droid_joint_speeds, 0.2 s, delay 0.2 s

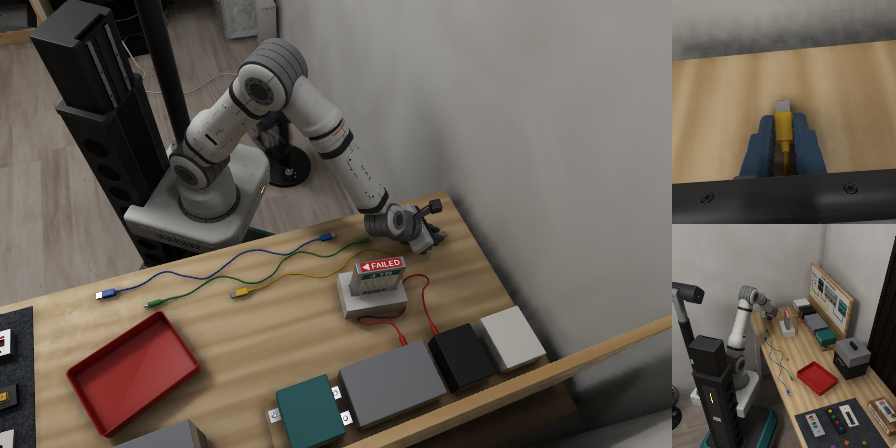R joints 10 27 115 -88 -34 -126, 667 18 15, 62 45 -64, 58 -81 0, 14. Torso joints 274. Base. Camera 499 -635 940, -7 55 -84, 96 26 9

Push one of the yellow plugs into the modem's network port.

[-0.03, -0.08, 0.01, 0.04, 0.11, 0.11, 1.00, 0.000, 0.000, 0.000, 0.00]
